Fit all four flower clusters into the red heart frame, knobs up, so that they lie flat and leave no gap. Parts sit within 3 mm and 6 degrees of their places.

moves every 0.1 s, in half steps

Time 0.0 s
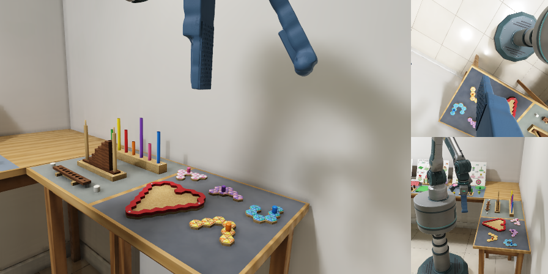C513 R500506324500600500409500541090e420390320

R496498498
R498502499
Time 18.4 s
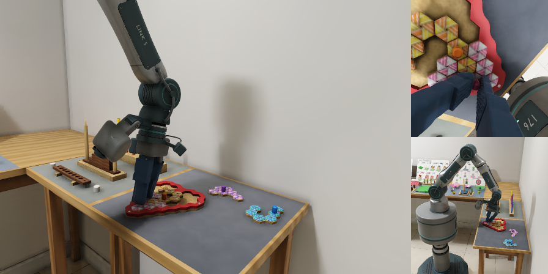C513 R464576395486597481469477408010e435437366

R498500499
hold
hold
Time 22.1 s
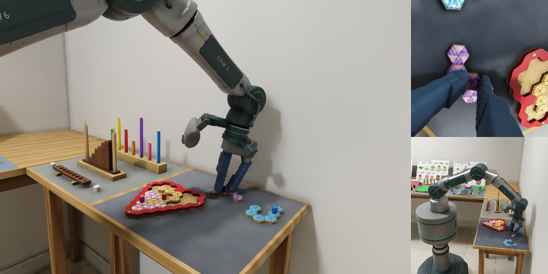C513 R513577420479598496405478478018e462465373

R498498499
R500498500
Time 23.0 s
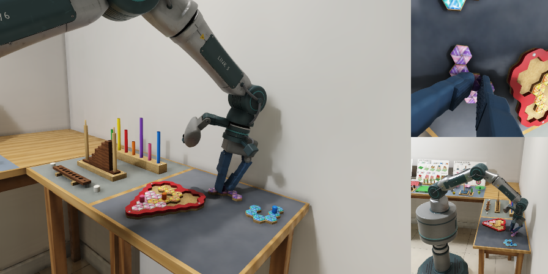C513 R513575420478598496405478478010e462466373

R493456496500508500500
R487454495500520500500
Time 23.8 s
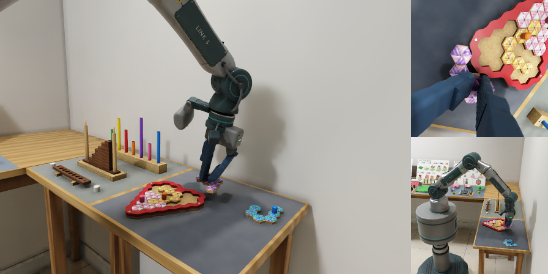C513 R501567415482598513417478551010e453447363

R453496478501588498500
R453496478500586500500
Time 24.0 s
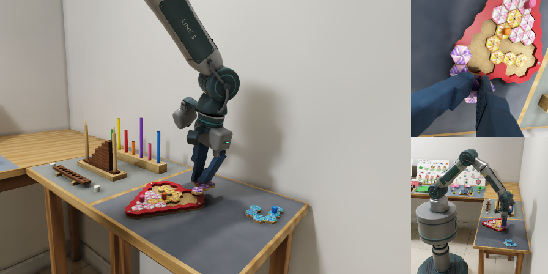C513 R497567412487598518437478574010e449442360

R458496480501578498500
R465498481501568498500
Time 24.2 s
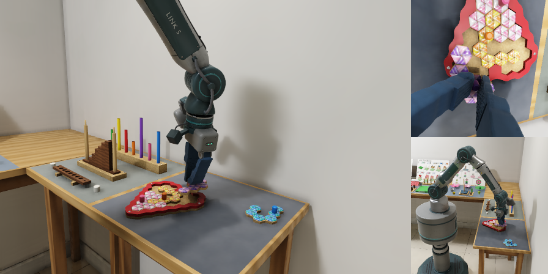C513 R493567411493597521459478588010e445438357

R473504486501548498500
R482512491500530500500
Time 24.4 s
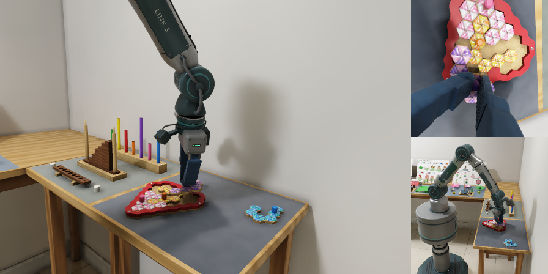C513 R491568409497597523473477594010e442435356

R491522495500514500500
R496524498
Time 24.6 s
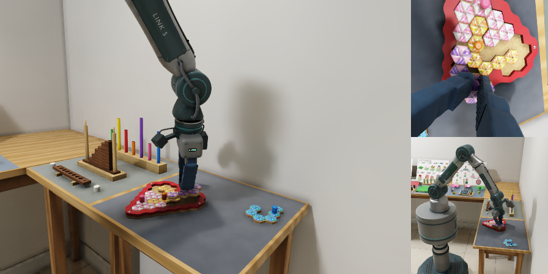C513 R490571409497597523477477595010e442436357

R496516498
hold
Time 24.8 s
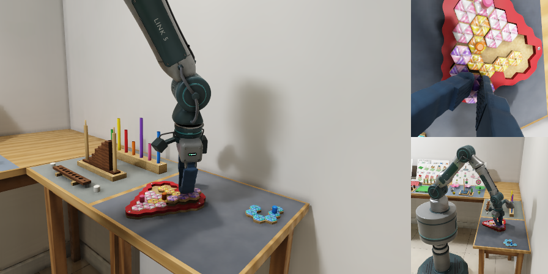C513 R490572409497597523477477595010e443437358

hold
hold
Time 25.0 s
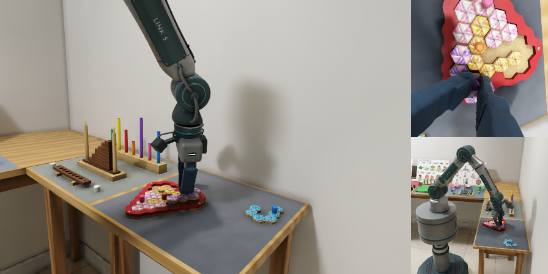C513 R490572409497597523477477595010e443437357

R497500501498500499500
R497502501
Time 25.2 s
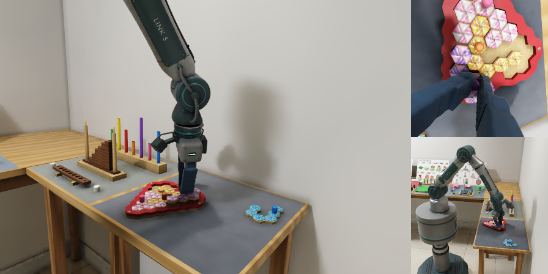C513 R490572409497598522477478595010e443437358

R496506500
R496506498
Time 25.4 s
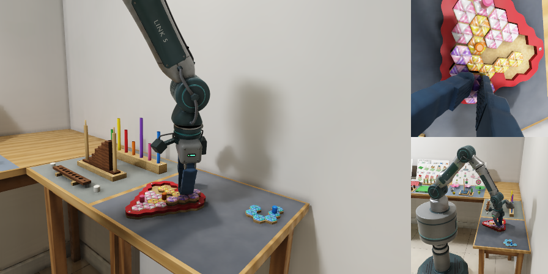C513 R490573409498598522477478595010e443437358

R496508498
R498506499
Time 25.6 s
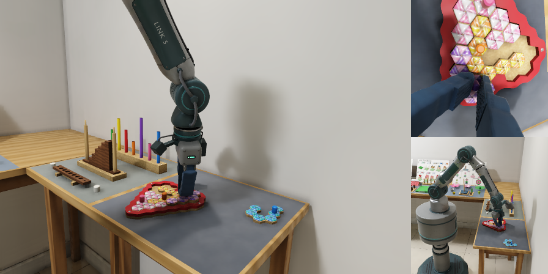C513 R490574409498598522477478595010e444438358

R498506499
R498506499499500497500
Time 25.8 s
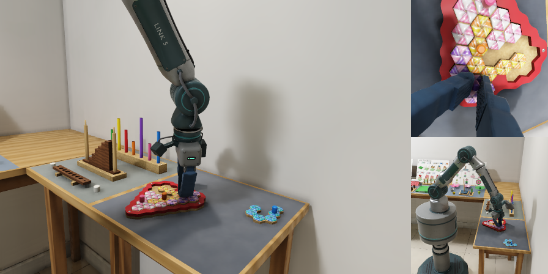C513 R490575409498598522477478595010e444438359

R498506499
R500506500
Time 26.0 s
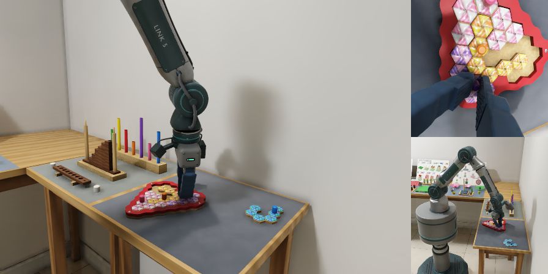C513 R490576409498598521477479595010e444438359

R498502499500500500500
hold
hold
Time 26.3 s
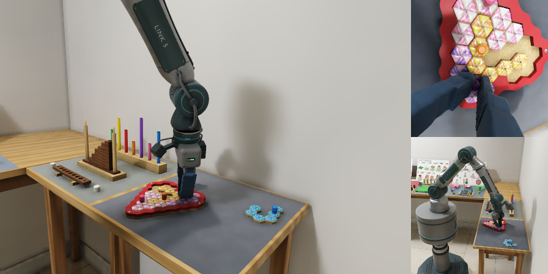C513 R490576409498598521477479595010e444438359

R498498499
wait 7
R498498499500500500510
R498498499500500500508
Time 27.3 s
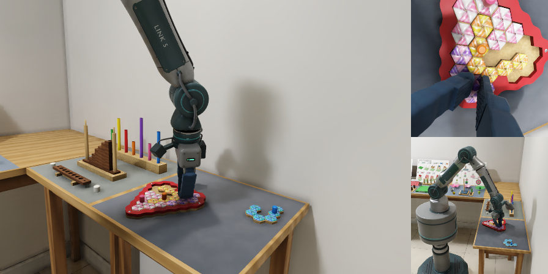C513 R490576409498598521477479595010e444438359

hold
hold
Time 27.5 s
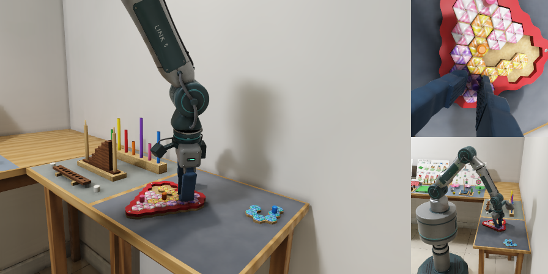C513 R490576409498598521477479595018e444438359

R498494499
R498484499
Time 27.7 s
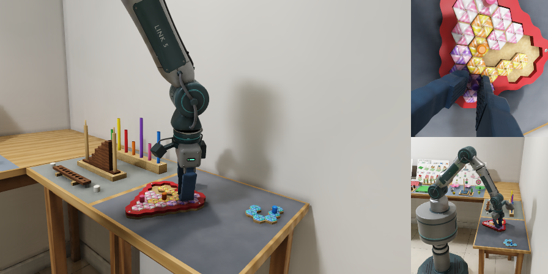C513 R490575409498598521477479595018e444438359

R501472498
R512462495500498500500
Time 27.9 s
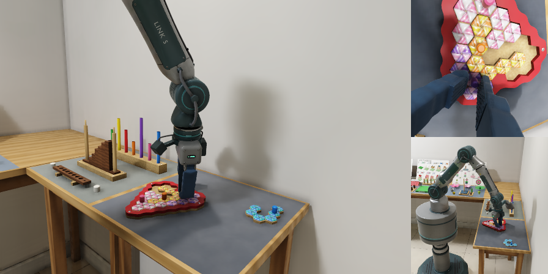C513 R490573409498598521477479595018e443437358

R529458492500496500500
R558472485500492500500
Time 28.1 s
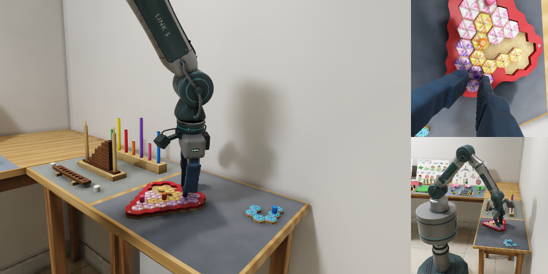C513 R492570408498598521476479595018e443436356

R584488478501488503500
R608498471501484503500
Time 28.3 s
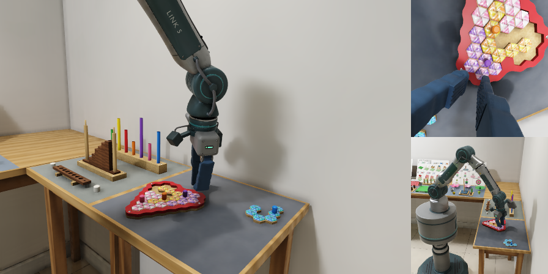C513 R501568406496598521472479593018e447438355

R620498468501482503500
R626498466501480503500
